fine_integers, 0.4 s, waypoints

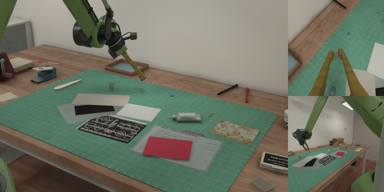R 743 475 73, 56 -13 -82, -24 -97 0, 16. Camera 121 -752 593, 42 81 -41, 89 -46 0
74328,47528,7317,29076,-3477,9265,1567

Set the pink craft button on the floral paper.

78253,33121,7822,28919,-3882,9143,1318
